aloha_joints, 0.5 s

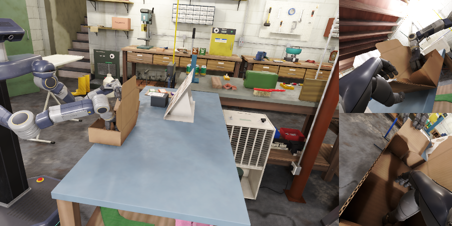R joints -1 84 -61 37 93 -79 -60, 601 74 16, 5 1 -100, -6 100 1, 91, tips 15 -6 124, 21 99 125, 4 100 124, -13 100 121, -28 99 105. L joints 71 48 -39 81 115 -81 -62, 505 329 96, 48 -61 -62, -38 49 -78, 46, tips 15 -17 124, 21 -77 125, 4 -77 125, -12 -78 121, -27 -80 109. Torso joints 396. Base. Camera 1120 -826 575, -23 90 -38, 96 27 7
[1.236, 0.833, -0.676, 1.414, 2.001, -1.405, -1.076, 0.47, 0.015, -0.017, 0.124, 0.021, -0.077, 0.125, 0.004, -0.077, 0.125, -0.012, -0.078, 0.121, -0.027, -0.080, 0.109, -0.026, 1.458, -1.061, 0.643, 1.626, -1.387, -1.050, 0.95, 0.015, -0.006, 0.124, 0.021, 0.099, 0.125, 0.004, 0.100, 0.124, -0.013, 0.100, 0.121, -0.028, 0.099, 0.105, 0.396, 0.000, 0.000, 0.000]

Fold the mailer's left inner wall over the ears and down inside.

[1.057, 1.039, -0.682, 1.299, 2.054, -1.497, -1.018, 0.48, 0.015, -0.016, 0.124, 0.021, -0.077, 0.125, 0.004, -0.077, 0.125, -0.012, -0.078, 0.121, -0.027, -0.081, 0.109, -0.027, 1.441, -1.066, 0.631, 1.622, -1.381, -1.067, 0.93, 0.015, -0.006, 0.124, 0.021, 0.099, 0.125, 0.005, 0.099, 0.126, -0.013, 0.100, 0.121, -0.028, 0.099, 0.105, 0.395, 0.000, 0.000, 0.000]
